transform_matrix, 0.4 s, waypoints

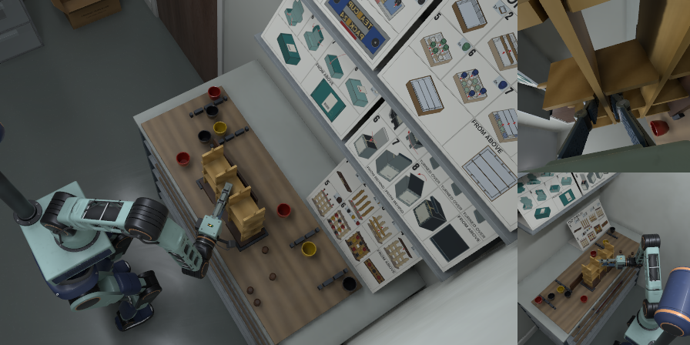R 513 -144 185, 80 61 -1, -1 -1 -100, 22. Base. Camera 151 -699 1744, 28 32 -90, 84 -54 7
matrix: 0.606 -0.011 0.796 0.513 -0.796 -0.008 0.606 -0.144 -0.001 -1.000 -0.014 0.185; gripper: 0.022
base: 0.000 0.000 0.000

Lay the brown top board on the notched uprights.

matrix: 0.606 -0.011 0.795 0.486 -0.795 -0.008 0.606 -0.165 0.000 -1.000 -0.013 0.185; gripper: 0.036
